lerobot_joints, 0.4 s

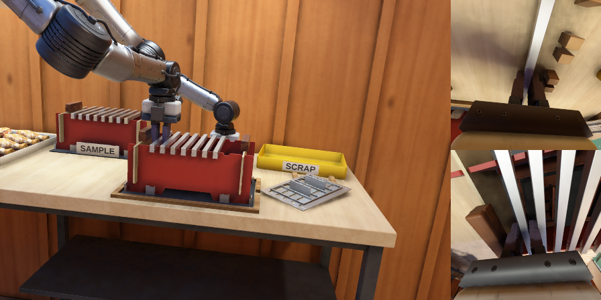R joints 51 9 -90 86 52 -82 -10, 414 47 980, 0 0 -100, 100 -1 0, 16. L joints 37 19 -44 43 41 -68 103, 565 291 859, -1 0 -100, 100 0 -1, 11. Torso joints 592. Base. Camera 681 -945 1219, -9 97 -25, 99 11 7
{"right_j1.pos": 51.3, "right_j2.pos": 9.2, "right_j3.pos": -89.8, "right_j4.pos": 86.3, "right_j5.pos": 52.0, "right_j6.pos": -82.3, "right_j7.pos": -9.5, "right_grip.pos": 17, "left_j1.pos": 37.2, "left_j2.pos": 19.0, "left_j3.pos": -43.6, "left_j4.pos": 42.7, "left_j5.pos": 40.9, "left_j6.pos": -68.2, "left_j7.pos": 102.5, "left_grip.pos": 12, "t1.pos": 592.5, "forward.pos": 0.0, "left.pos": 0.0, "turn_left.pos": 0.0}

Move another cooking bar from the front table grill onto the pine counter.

{"right_j1.pos": 51.3, "right_j2.pos": 9.2, "right_j3.pos": -89.7, "right_j4.pos": 86.3, "right_j5.pos": 52.0, "right_j6.pos": -82.3, "right_j7.pos": -9.5, "right_grip.pos": 7, "left_j1.pos": 37.3, "left_j2.pos": 18.8, "left_j3.pos": -43.6, "left_j4.pos": 42.3, "left_j5.pos": 40.8, "left_j6.pos": -67.8, "left_j7.pos": 102.4, "left_grip.pos": 24, "t1.pos": 592.4, "forward.pos": 0.0, "left.pos": 0.0, "turn_left.pos": 0.0}
